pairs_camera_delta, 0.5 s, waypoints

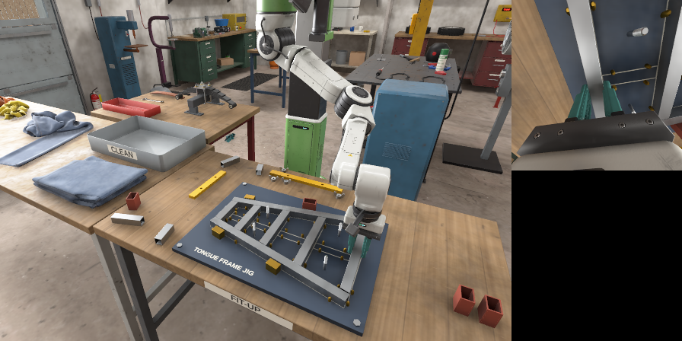R 284 219 821, 1 86 51, -88 -23 41, 25. Base. Camera 658, -1 -87 -50

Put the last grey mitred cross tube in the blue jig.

position x=+0 y=+10 z=+6 rotation rx=-0.6 ry=-0.2 rz=+0.1 grip=-24 | base forward=+0 left=+0 turn_left=+0.0
